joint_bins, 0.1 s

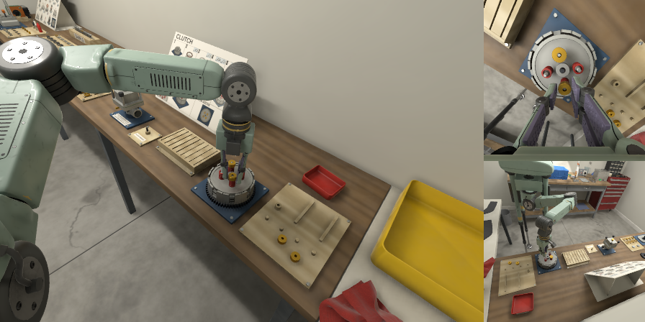R joints -69 109 85 110 71 88 -86, 676 90 107, 0 0 -100, 71 -71 0, 25. Torso joints 618. Base. Camera 378 -246 547, 52 54 -66, 76 -64 8

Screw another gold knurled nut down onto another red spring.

128 128 128 128 128 128 97 34 128 128 128 128
